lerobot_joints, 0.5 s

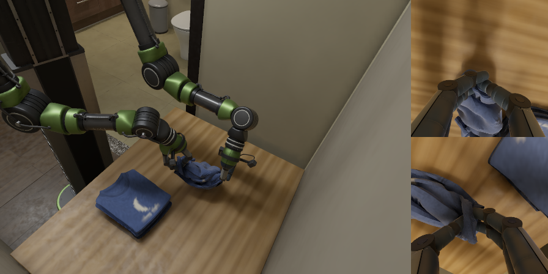R joints -43 9 87 10 -53 165, 454 155 129, 5 6 -100, -57 -82 -8, 2, tips 0 -23 143, 12 -5 143, -12 -2 144. L joints 12 20 73 40 -87 99, 605 263 130, 0 0 -100, 35 -94 0, 0, tips 0 4 144, 12 5 144, -12 -6 147. Torso joints 770. Base. Camera 895 -209 903, -45 52 -73, 68 72 9
{"right_j1.pos": -43.5, "right_j2.pos": 9.2, "right_j3.pos": 87.1, "right_j4.pos": 9.9, "right_j5.pos": -52.8, "right_j6.pos": 165.1, "right_grip.pos": 2, "right_thumb_x.pos": 0.0, "right_thumb_y.pos": -22.5, "right_thumb_z.pos": 143.2, "right_index_x.pos": 11.5, "right_index_y.pos": -4.5, "right_index_z.pos": 143.4, "right_middle_x.pos": -11.5, "right_middle_y.pos": -2.4, "right_middle_z.pos": 144.0, "left_j1.pos": 12.2, "left_j2.pos": 20.2, "left_j3.pos": 73.1, "left_j4.pos": 39.6, "left_j5.pos": -87.0, "left_j6.pos": 98.6, "left_grip.pos": 0, "left_thumb_x.pos": 0.0, "left_thumb_y.pos": 4.5, "left_thumb_z.pos": 144.4, "left_index_x.pos": 11.5, "left_index_y.pos": 5.2, "left_index_z.pos": 143.8, "left_middle_x.pos": -11.5, "left_middle_y.pos": -6.4, "left_middle_z.pos": 147.4, "t1.pos": 769.6, "forward.pos": 0.0, "left.pos": 0.0, "turn_left.pos": 0.0}

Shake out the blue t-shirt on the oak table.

{"right_j1.pos": -43.5, "right_j2.pos": 9.2, "right_j3.pos": 87.2, "right_j4.pos": 9.9, "right_j5.pos": -52.8, "right_j6.pos": 165.1, "right_grip.pos": 0, "right_thumb_x.pos": 0.0, "right_thumb_y.pos": 7.1, "right_thumb_z.pos": 128.9, "right_index_x.pos": 11.5, "right_index_y.pos": -23.8, "right_index_z.pos": 131.1, "right_middle_x.pos": -11.5, "right_middle_y.pos": -23.0, "right_middle_z.pos": 130.8, "left_j1.pos": 12.3, "left_j2.pos": 20.2, "left_j3.pos": 73.0, "left_j4.pos": 39.6, "left_j5.pos": -86.9, "left_j6.pos": 98.4, "left_grip.pos": 0, "left_thumb_x.pos": 0.0, "left_thumb_y.pos": -27.2, "left_thumb_z.pos": 121.8, "left_index_x.pos": 11.5, "left_index_y.pos": 25.5, "left_index_z.pos": 129.7, "left_middle_x.pos": -11.5, "left_middle_y.pos": 24.4, "left_middle_z.pos": 129.7, "t1.pos": 821.4, "forward.pos": 0.0, "left.pos": 0.0, "turn_left.pos": 0.0}
